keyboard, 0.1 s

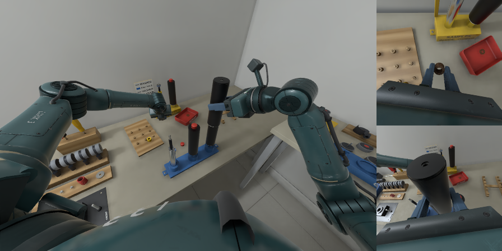R 100 241 363, -58 50 64, 74 0 67, 49. L -157 489 585, -10 87 49, 98 -1 22, 24. Base. Head 15 43. Camera 599, 0 69 73, 100 0 0

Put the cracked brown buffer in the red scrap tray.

R> x10 L> a5 f10 w16 i2 e1 j1 x24
